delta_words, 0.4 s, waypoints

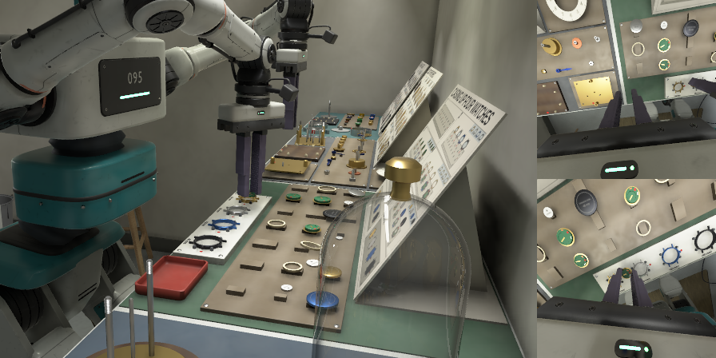R -26 286 953, -1 100 -1, -74 -1 -67, 21. L 56 189 1167, 0 100 0, -23 0 -97, 23. Base. Camera 332, 1 27 96, 100 -4 0

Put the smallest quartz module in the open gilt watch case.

R left 6 down 6 away 44 ccw 3 close 11 L right 0 tipaway 0 B500500500
